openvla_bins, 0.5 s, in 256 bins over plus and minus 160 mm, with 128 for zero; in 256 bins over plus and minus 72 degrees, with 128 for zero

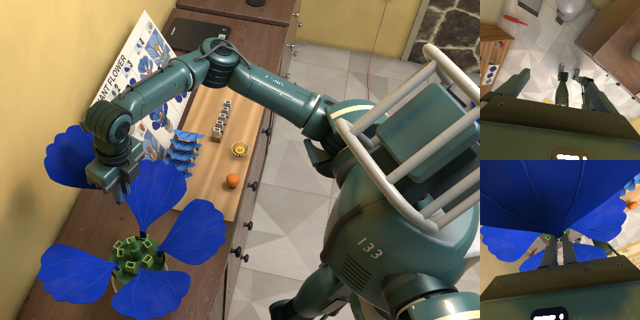R -239 65 1082, -6 63 78, 54 -63 55, 11. L -32 423 872, -5 63 78, -21 -77 61, 110. Base. Camera 1242, 5 -63 -78

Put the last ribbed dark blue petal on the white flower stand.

116 187 167 128 126 125 20 128 128 128 128 128 128 255 128 128 128
